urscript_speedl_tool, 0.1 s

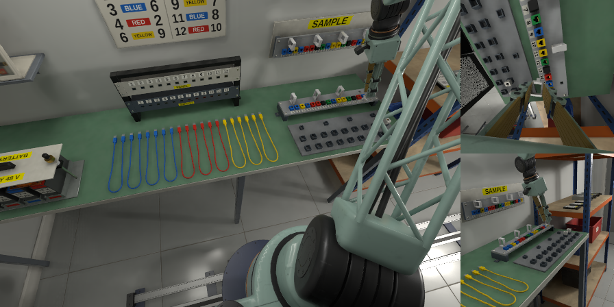R 625 614 741, 30 95 -12, 16 7 98, 31. Base. Camera 1579, 0 84 55, 100 0 0

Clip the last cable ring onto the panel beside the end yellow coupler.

speedl(in_tool([-0.001, 0.062, -0.027, -0.17, -0.59, -0.29]), a=5)
rq_move(222)
set_base([0.000, 0.000, 0.00])
